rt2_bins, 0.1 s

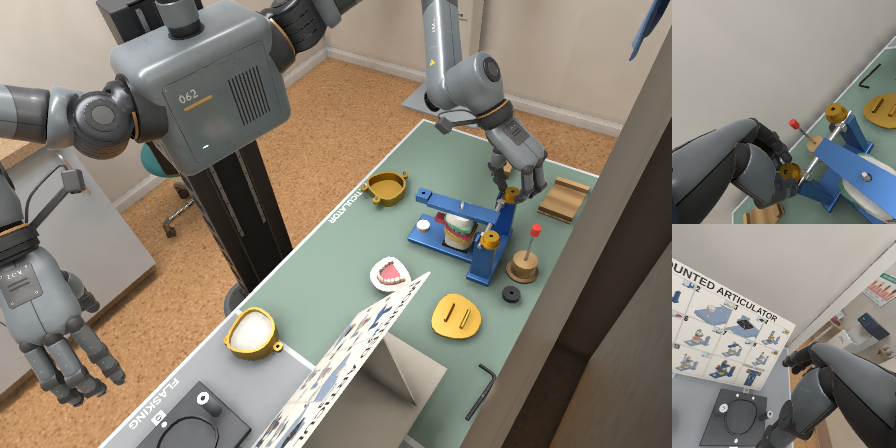R 469 -379 309, -1 0 -100, 98 -17 -1, 96, tips 17 -13 122, 29 106 123, 6 107 125, -18 107 121. L 583 312 141, 5 5 -100, -100 -3 -5, 21, tips 17 -28 124, 25 -65 124, 6 -65 124, -14 -42 57. Base. Camera 888 -260 766, -58 34 -75, 63 77 -14

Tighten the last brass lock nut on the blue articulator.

0 128 128 128 128 128 128 0 128 128 128 128 128 128 128 128 128 128 128 128 128 128 128 128 128 156 179 128 132 127 129 124 128 128 125 128 128 129 130 128 128 128
